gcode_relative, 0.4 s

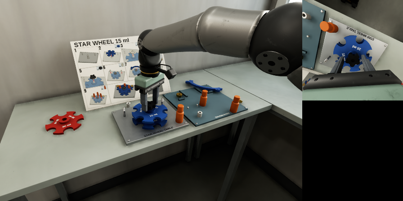R 717 -4 75, 0 0 -100, -9 100 0, 55. Base. Camera 336 399 422, 58 -63 -51, -73 -68 0

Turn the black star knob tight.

G91 G1 X-0.3 Y-0.7 Z0.6 A0.0 B0.0 C8.5 S55.0
